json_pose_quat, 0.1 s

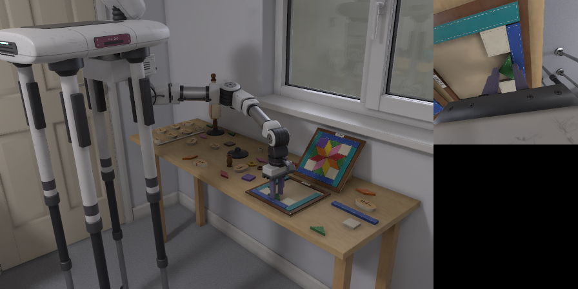R 370 -576 32, 0 1 -100, -98 18 0, 29. Base. Camera -738 -1277 741, 69 62 -36, 66 -75 -4
{"arm": {"position": [0.370, -0.576, 0.032], "rotation": [0.003, -0.639, 0.769, 0.002], "gripper": 0.029}, "base": [0.000, 0.000, 0.000]}

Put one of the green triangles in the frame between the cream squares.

{"arm": {"position": [0.369, -0.576, 0.029], "gripper": 0.027}}
